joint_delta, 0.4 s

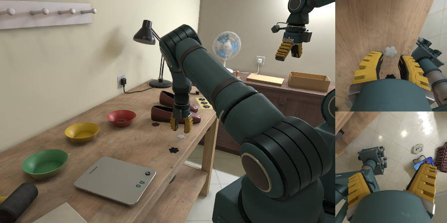R joints 5 -10 -14 115 -23 69 -11, 350 -390 360, 0 0 -100, 0 -100 0, 87. L joints -14 68 11 77 -36 51 -17, 587 -71 44, -5 -2 -100, -90 -44 5, 36. Torso joints 188. Camera -79 550 536, 71 -57 -41, -62 -79 3

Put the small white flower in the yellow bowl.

L504532490488493476501499
